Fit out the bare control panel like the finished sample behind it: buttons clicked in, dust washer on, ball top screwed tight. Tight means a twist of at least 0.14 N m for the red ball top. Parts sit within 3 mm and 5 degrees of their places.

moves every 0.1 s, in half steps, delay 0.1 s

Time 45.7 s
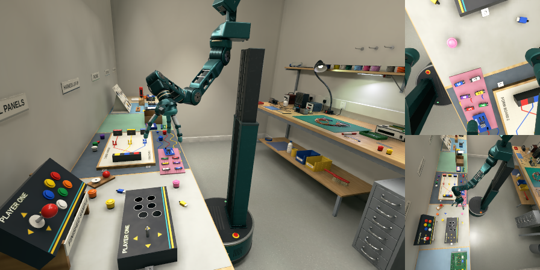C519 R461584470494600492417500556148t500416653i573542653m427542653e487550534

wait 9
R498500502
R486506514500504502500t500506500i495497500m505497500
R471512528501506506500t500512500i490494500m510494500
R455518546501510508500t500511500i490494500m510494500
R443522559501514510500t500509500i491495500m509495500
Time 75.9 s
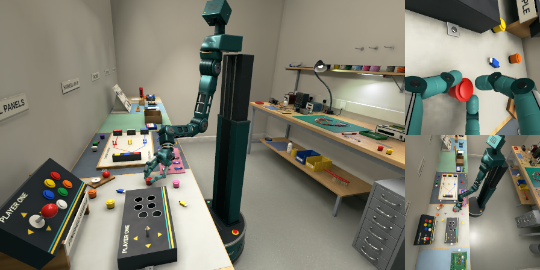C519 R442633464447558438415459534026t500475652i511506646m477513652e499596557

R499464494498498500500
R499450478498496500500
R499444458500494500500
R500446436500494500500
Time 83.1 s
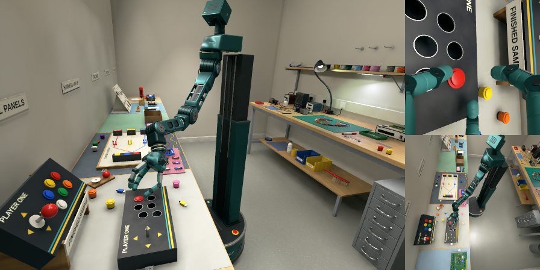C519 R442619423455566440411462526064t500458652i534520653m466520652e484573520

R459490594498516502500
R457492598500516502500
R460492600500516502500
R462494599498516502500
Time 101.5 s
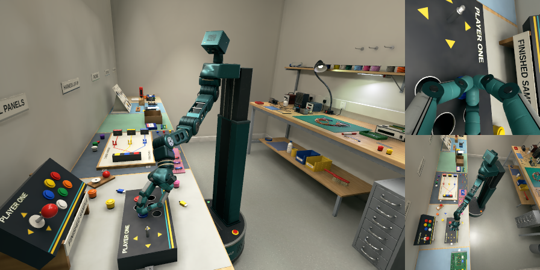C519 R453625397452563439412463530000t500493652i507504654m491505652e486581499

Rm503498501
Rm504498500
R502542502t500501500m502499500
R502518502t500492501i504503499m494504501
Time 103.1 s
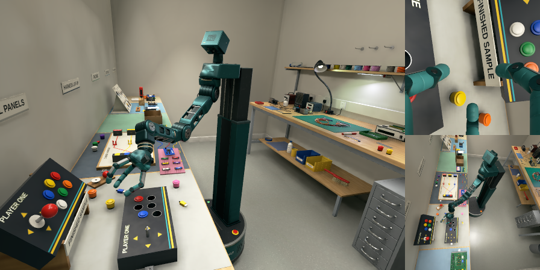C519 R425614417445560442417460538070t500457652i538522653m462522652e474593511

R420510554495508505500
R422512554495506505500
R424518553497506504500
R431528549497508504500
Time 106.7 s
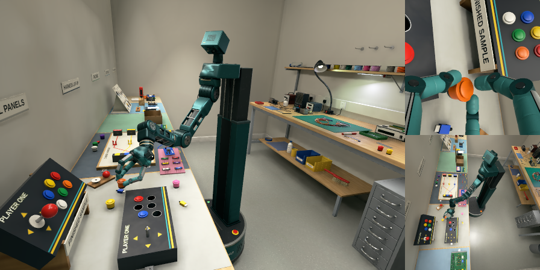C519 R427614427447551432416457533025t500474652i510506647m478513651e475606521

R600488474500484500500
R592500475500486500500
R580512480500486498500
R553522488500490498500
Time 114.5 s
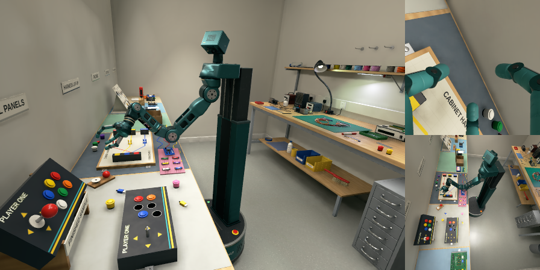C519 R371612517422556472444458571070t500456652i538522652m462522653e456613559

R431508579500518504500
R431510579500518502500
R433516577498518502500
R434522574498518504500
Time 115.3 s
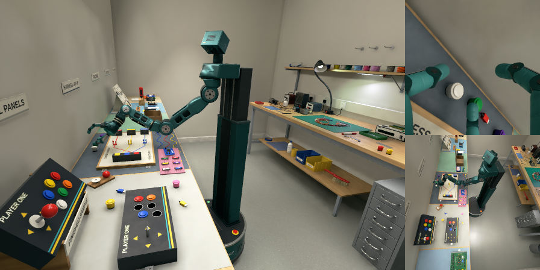C519 R342620549415552492466457584070t500456652i538522652m462522653e447605571

R497522506
R500506500
hold
hold
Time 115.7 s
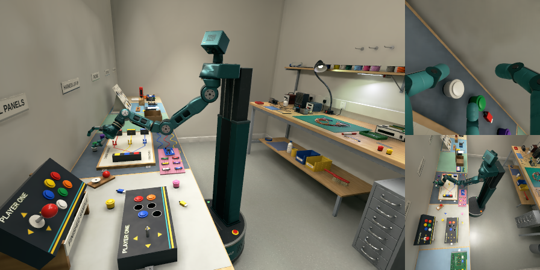C519 R340625552414552495469457585070t500456652i538522652m462522653e448606572

R491514507t500502500i498499500m503499500
R483530512t500508500i493496500m507496500
R485536512t500511500i490494500m511494500
R491536507t500511500i490494500m511494500
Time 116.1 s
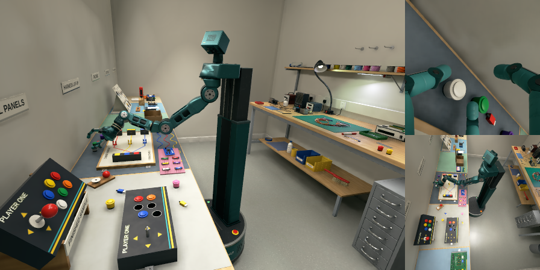C519 R338629553415552495469457585061t500461652i534520652m466519653e447605572

R496524502t500511500i490494500m511494500
R500508500500502500500t500501500i497499499m503498499
Rt500505498i493496497m507496497
Rt500499500i497498500m501500500
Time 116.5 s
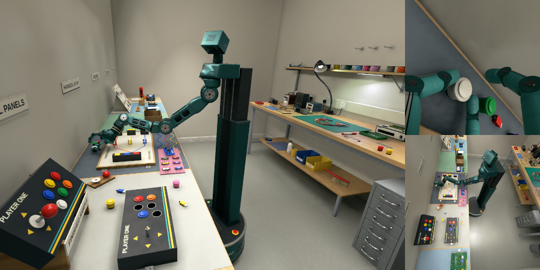C519 R337633554414552496470457585040t500470652i525514652m476514652e447605573

Rt500503500i497498500m504498500
Rt500506498i494497498m508495497
R500500500t500511496i489494495m514492494
hold
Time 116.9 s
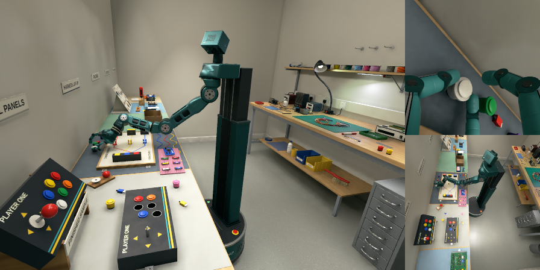C519 R337633554415552496470457585033t500472652i519511650m479512652e447605573

R500496500t500510497
R502478498500498500500
R505458493500496500500
R518442480500492500500
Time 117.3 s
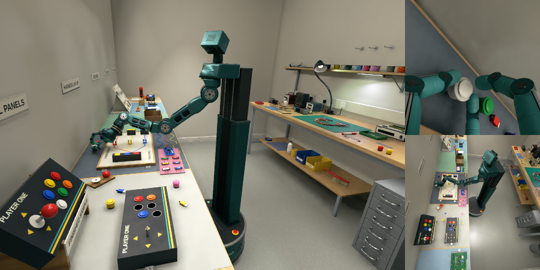C519 R338630553415552495469457585026t500473652i511506647m479512652e447605573

R532434462500488500500
R547440442500486500500
R558450429500484500500
R563460422500482500500
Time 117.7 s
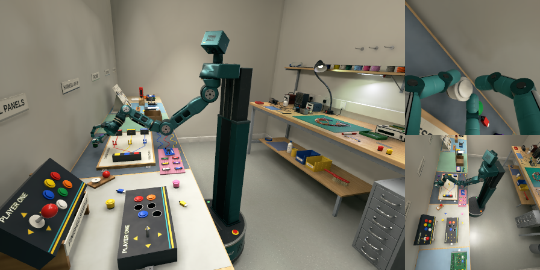C519 R346617543415552487461457582026t500473652i511506647m479512652e448606570

R565468420500482500500
R567476417500484500500
R567482417500484500500
R566484415500482500500
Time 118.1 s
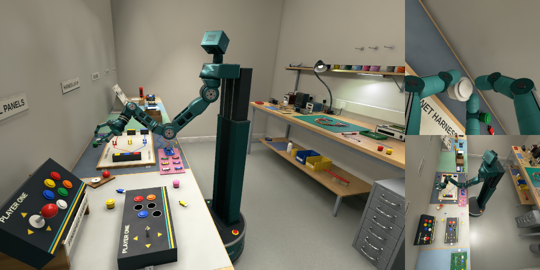C519 R360611526418552477451457576026t500473652i511506647m479512652e452610564

R568486415500482498500
R568488415500482500500
R568492415498482500500
R568494415498482500500
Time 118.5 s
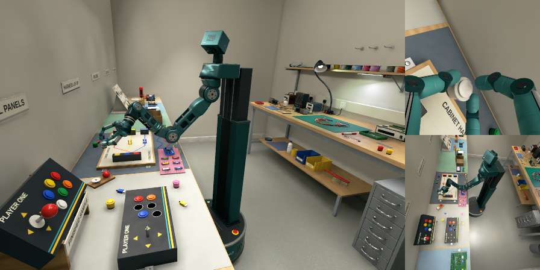C519 R376608507421552466442457569026t500473652i511506647m479512652e457613556

R569494417500482500500
R569496417500482500500
R568498415500484498500
R566500415500484498500
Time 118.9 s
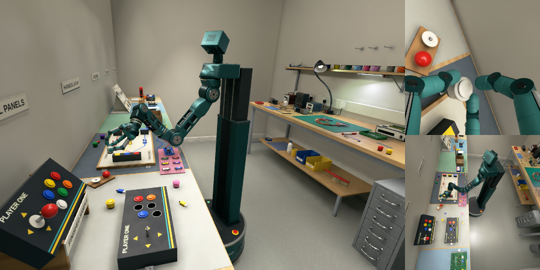C519 R391607488427552456433457561026t500473652i511506647m479512652e463615548

R568500415500482500500
R568500415500482500500
R568502415500482500500
R568502415500482500500
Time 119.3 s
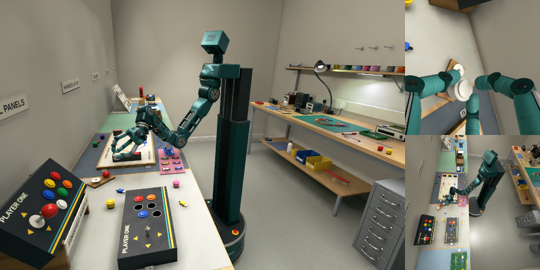C519 R406607469433552447426457552026t500473652i511506647m479512652e468615540

R569504417500482500500
R569504417498482500500
R568506415498482500500
R568508415500482500500
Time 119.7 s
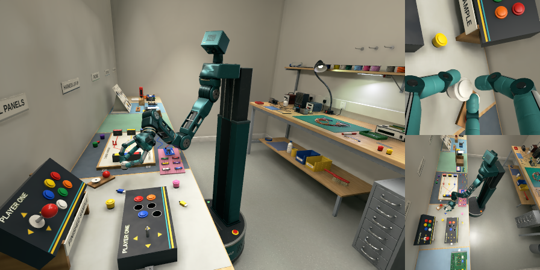C519 R421608450440552438420457542026t500473652i511506647m479512652e474614532

R569508417500482500500
R567508417500484500500
R567508417500484500500
R568508415500482500500
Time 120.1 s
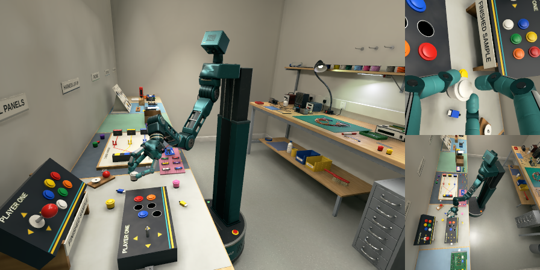C519 R437610431448552432415457531026t500473652i511506647m479512652e480611523

R569512417500482498500
R567514417500482498500
R567514417498482500500
R561514424498484500500
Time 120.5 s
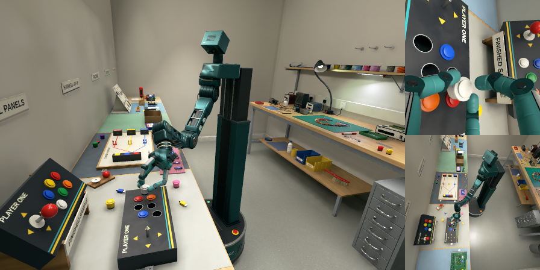C519 R452613413458552426412457520026t500473652i511506647m479512652e484605514

R555514435500486500500
R540516451500488500500
R526516469500492500500
R512510484
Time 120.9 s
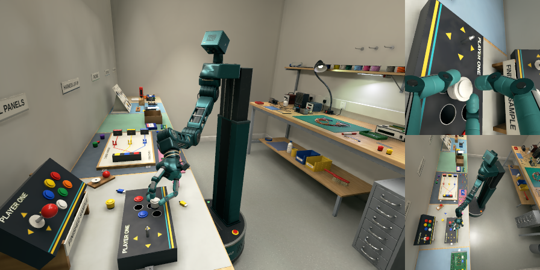C519 R463616399465552422410457511026t500473652i511506647m479512652e488597507

R503500496
hold
R500500502500498500500
hold
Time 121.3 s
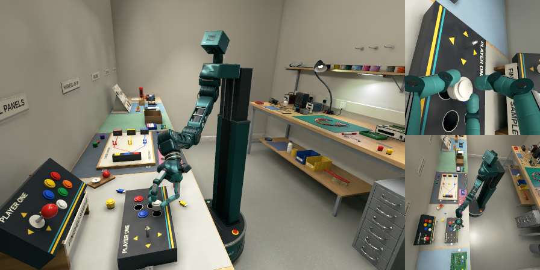C519 R464617398466552422410457511026t500473652i511506647m479512652e489596506

Rm511492495
Rm511492495
Rm511492495
R500504500500500496500m511492495
R500514500501500492500m511492495
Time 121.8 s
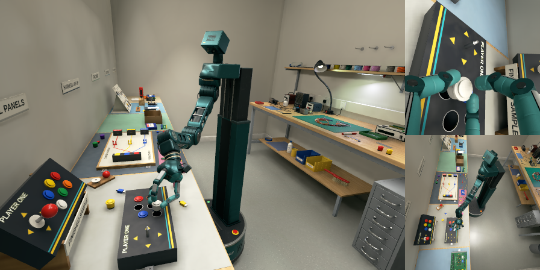C519 R464617398467552421410457510026t500473652i511506647m479512652e489596506

R498520502501500492500m511492495
R498524502m511492495
R498520500m511492495
R500508500m511492495
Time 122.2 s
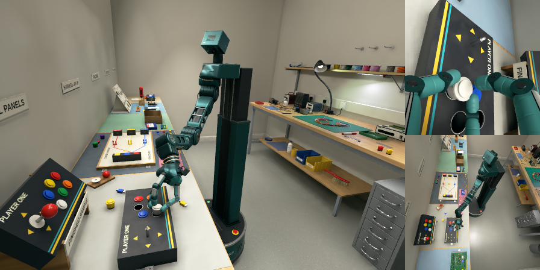C519 R464622399469554422408461510026t500473652i511506647m479512652e488596506

Rm511492495
Rm511492495
Rm511492495
Rm511492495
Rm511492495
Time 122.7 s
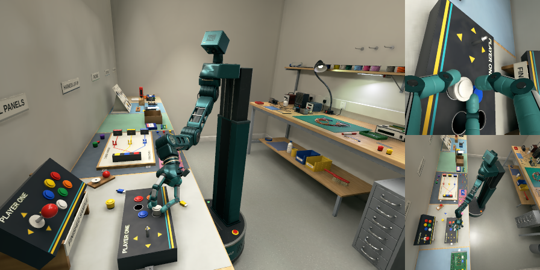C519 R464622399469554421408461510026t500473652i511506647m479512652e488597506

R502502500m511492495
Rm511492495
Rm512491495
Rm512491494
Rm512491494
Rt500507498m509493496
R502506500t500502499m503498499
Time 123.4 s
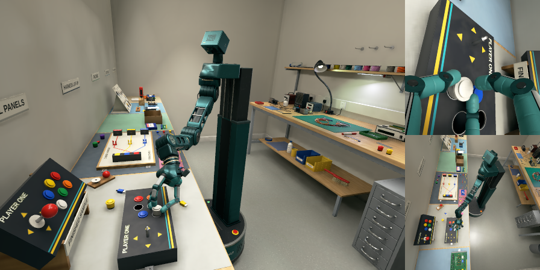C519 R464622399469553421408461510026t500473652i511506647m479512652e488597506

R502510500t500499500m499500500
R500510498t500499500i501501500m499501500
R500506498t500498500i502501500m499501500
R500502500t500498500i503502501m499501500
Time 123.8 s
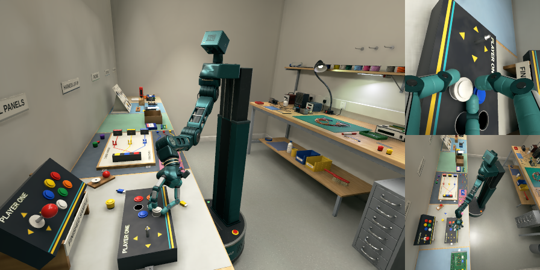C519 R464624398469554422408461510028t500472652i511506647m477513652e488597507

Rt500497500i504502501m498501500
Rt500499500i504502501m498501500
Ri509505503m497502500
Ri510506504
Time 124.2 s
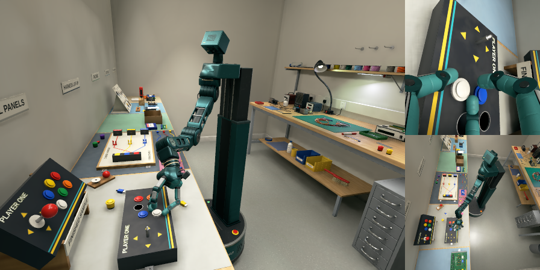C519 R464624398469554421408461510035t500469652i515509648m475514652e488597507

Rt500499501i509505504
Rt500499500
R500500500
R500494500t500505500i497498501m504498500
